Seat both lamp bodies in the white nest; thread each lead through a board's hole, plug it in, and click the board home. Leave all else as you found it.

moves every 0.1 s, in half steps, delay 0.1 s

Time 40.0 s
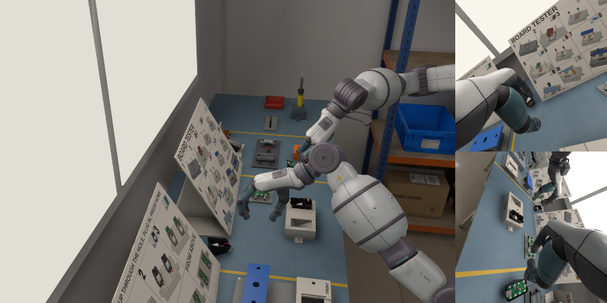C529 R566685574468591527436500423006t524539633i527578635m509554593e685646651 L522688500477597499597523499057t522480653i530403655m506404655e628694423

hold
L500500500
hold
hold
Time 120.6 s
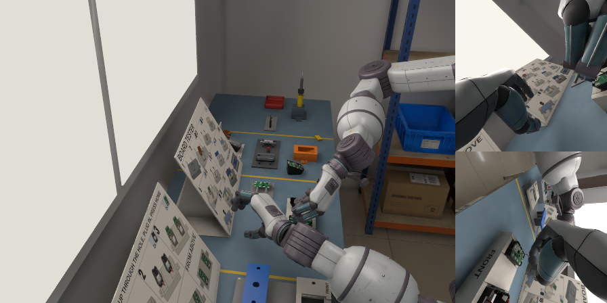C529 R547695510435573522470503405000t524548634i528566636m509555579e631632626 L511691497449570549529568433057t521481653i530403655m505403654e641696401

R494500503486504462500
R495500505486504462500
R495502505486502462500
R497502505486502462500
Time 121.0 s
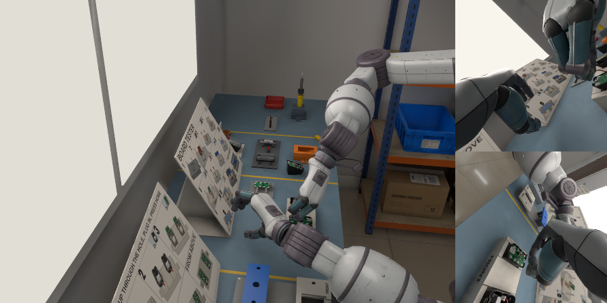C529 R547696511457589516468501405000t524548634i528566636m509555579e628623625 L511691497449570549529568433057t521481653i530403655m505403654e641696401

R497504505486502462500
R497504505488502461500
R497504505488502461500
R496506503488502461500
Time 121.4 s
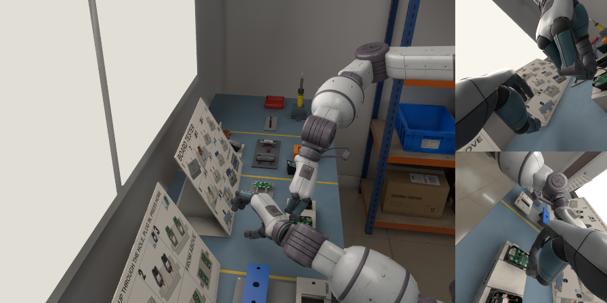C529 R547697511483598507467500406000t524548634i528566636m509555579e625619623 L511691497449570549529568433057t521481653i530403655m505403654e641696401

R498508502485502460500e487514480
R498506502485500460500
R498506502488500461500
R500508502488500461500
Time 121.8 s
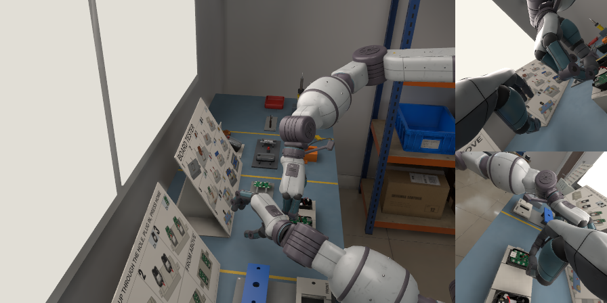C529 R548698511510599496467500406000t524548634i528566636m509555579e622624619 L511691497449570549529568433057t521481653i530403655m505403654e641696401

R502508502488500461500
R501508504488500461500
R500510502490498461500
R498508502490498463500e479524457
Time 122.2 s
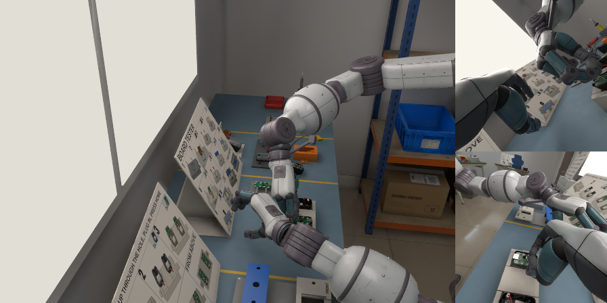C529 R549699512537592487467500406000t524548634i528566636m509555579e620631612 L511691497449570549529568433057t521481653i530403655m505403654e641696401

R500508500490498463500e478522455
R500506502490498461500e480526451
R500508500488496461500
R500508500488496461500
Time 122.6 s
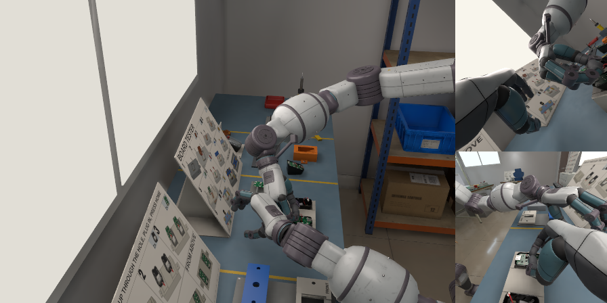C529 R550700512560577480469500405000t524548634i528566636m509555579e615637602 L511691497449570549529568433057t521481653i530403655m505403654e641696401

R500506500490496461500
R502506500492496461500
R502506500492496463500
R502506500491496469500e482518438
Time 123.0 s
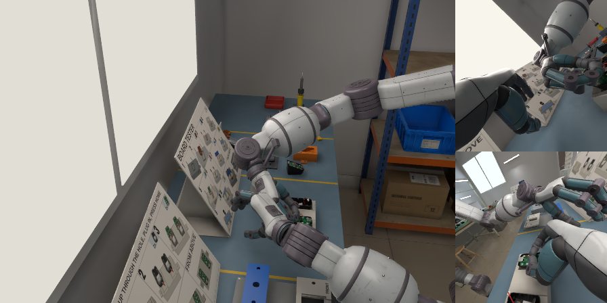C529 R551700512579556476471500404000t524548634i528566636m509555579e612643588 L511691497449570549529568433057t521481653i530403655m505403654e641696401

R502504500494496475500
R500502500498498486500
R502502500
hold
